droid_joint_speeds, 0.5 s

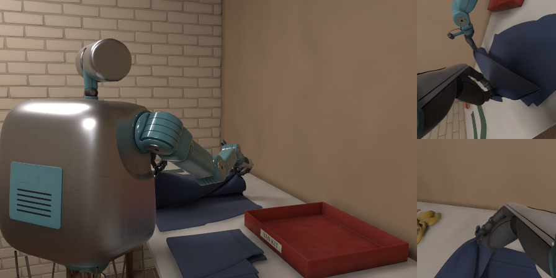R joints 61 7 -16 46 4 -43 75, 781 -217 139, 53 49 -69, 68 -74 0, 0, tips 15 29 124, 21 44 123, 4 44 124. L joints 77 28 -76 115 34 -83 25, 513 64 186, 35 32 -88, -68 74 0, 0, tips 19 -45 123, 22 -59 124, 3 -44 124. Torso joints 323. Base. Camera -742 -729 520, 91 40 -14, 40 -91 1

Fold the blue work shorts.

[-0.18, 0.07, 0.04, 0.17, 0.05, 0.05, -0.02, 1.00, 0.000, 0.000, 0.000, 0.000, 0.000, 0.000, 0.000, 0.000, 0.000, -0.11, -0.17, -0.17, 0.06, -0.30, -0.15, 0.17, 1.00, 0.000, 0.000, 0.000, 0.000, 0.000, 0.000, 0.000, 0.000, 0.000, 0.000, 0.000, 0.000, 0.000]
